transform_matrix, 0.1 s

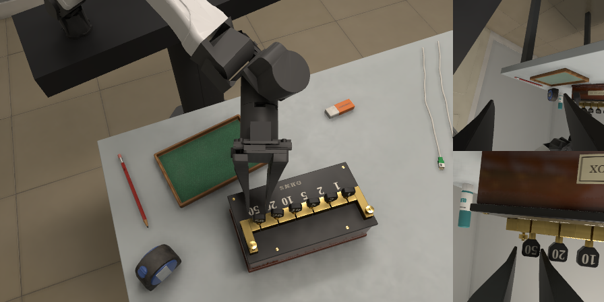R 673 -172 109, 80 -48 -35, 51 86 -2, 25. L 214 92 154, 37 -71 -60, 77 59 -22, 75. Camera 848 -293 648, -46 20 -87, 48 88 -5
right matrix: -0.309 0.509 0.803 0.673 0.164 0.860 -0.483 -0.172 -0.937 -0.018 -0.350 0.109; gripper: 0.025
left matrix: -0.514 0.774 0.368 0.214 0.386 0.593 -0.707 0.092 -0.766 -0.222 -0.604 0.154; gripper: 0.075

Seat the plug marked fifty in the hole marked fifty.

right matrix: -0.407 0.432 0.805 0.654 0.158 0.901 -0.404 -0.165 -0.900 -0.037 -0.435 0.125; gripper: 0.050
left matrix: -0.514 0.775 0.368 0.214 0.386 0.592 -0.707 0.092 -0.766 -0.222 -0.604 0.154
